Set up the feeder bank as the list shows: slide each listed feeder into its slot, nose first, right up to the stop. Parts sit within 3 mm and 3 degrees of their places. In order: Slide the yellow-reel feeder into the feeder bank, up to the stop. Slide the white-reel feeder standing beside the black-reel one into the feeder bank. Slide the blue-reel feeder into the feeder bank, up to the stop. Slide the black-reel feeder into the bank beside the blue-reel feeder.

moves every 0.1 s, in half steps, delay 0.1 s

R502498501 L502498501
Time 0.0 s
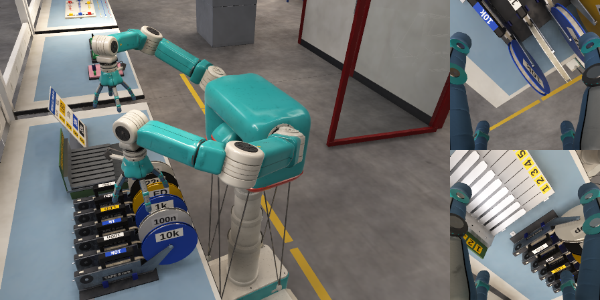C535 R398657556500600499544499410126t500427623i572500623m500572623r428500623e423620621 L444670440501600500456500590126t500573623i573500623m500427623r427500623e512627418

hold
Re499496502 Le501496498
Re499488504 Le501490496
Re498484508 Le502484494
R504500501e496480507 L502500501e502482494
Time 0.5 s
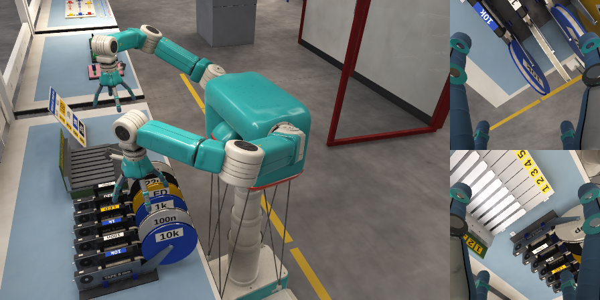C535 R398657556500600499544500410126t500427623i572500623m500572623r428500623e423619621 L444670440501600500456500590126t500573623i573500623m500427623r427500623e512626418

Re496478507 Le500480494
Re496476507 Le500480494
R501498502e496476505 Le500480494
Re496478505 Le499480496
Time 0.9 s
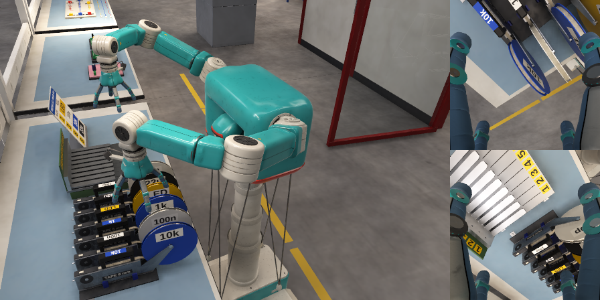C535 R398657555500600500544500410126t500427623i572500623m500572623r428500623e422614623 L444670440501600500456500590126t500573623i573500623m500427623r427500623e512622416

R502496501e497480503 Le499482496
R502496501e497484503 L502496501e499484498
Re499488502 L502496501e501490498
Le498496499
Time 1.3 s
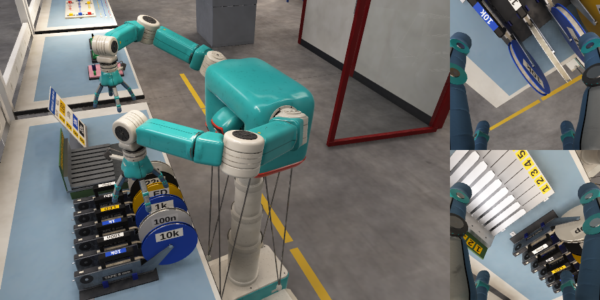C535 R398657556500600500544500410126t500427623i572500623m500572623r428500623e422609624 L444670440501600500456500590126t500573623i573500623m500427623r427500623e512618416

hold
hold
hold
B499500503
B497500510
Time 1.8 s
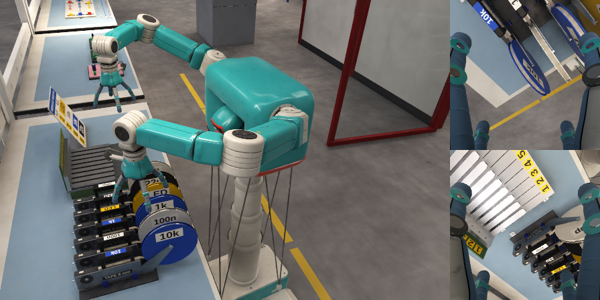C535 R398657556500600500544500410126t500427623i572500623m500572623r428500623e422608624 L444670440501600500456500590126t500573623i573500623m500427623r427500623e512617415

B493500520
B489500531
R506494500 B486501540
L504496501 B483502549
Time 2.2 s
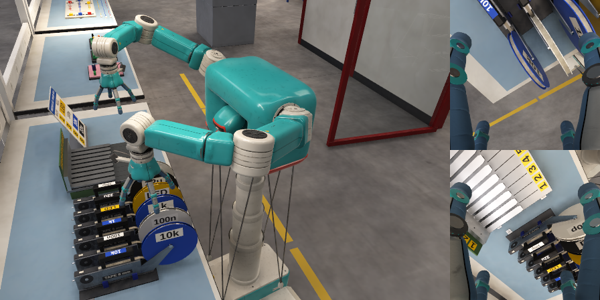C535 R400657551500600500548500412126t500427623i572500623m500572623r428500623e420608620 L452670438501600500451500587126t500573623i573500623m500427623r427500623e521617417

L502498499 B481503559
R500498500 B478504571
B476505581
R502498501 L504496501 B474506594
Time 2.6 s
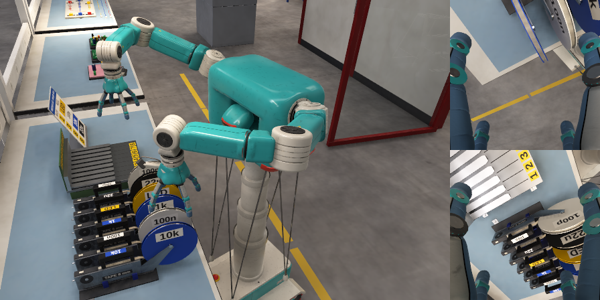C535 R406657540500600500559500419126t500427623i572500623m500572623r428500623e418608611 L472670434501600501441500581126t500573623i573500623m500427623r427500623e543617422

B473507602
R503498497500498500500 B472509606
L500498500500498500500 B473511608
B474512608
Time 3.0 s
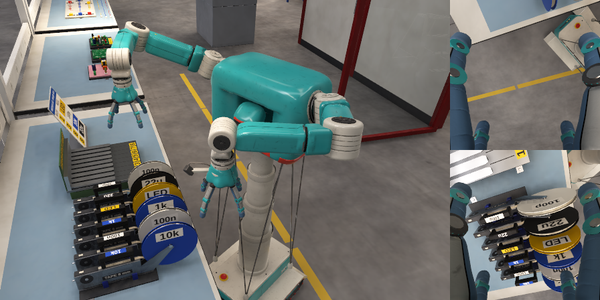C535 R419657521500600499575500434126t500427623i572500623m500572623r428500623e415608594 L506670432501600501425500566126t500573623i573500623m500427623r427500623e578617435

L500498500 B475514607
B476516604
B477518601
B478520595
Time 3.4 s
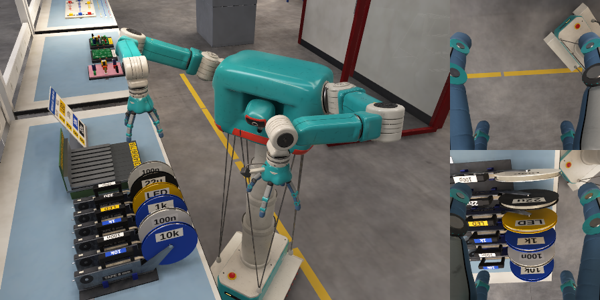C535 R436657504500600499588500453126t500427623i572500623m500572623r428500623e416608573 L541670437500600501412500547126t500573623i573500623m500427623r427500623e611617456

B479522589
B482524581
L498498499 B485526574
R498498499 B487528566
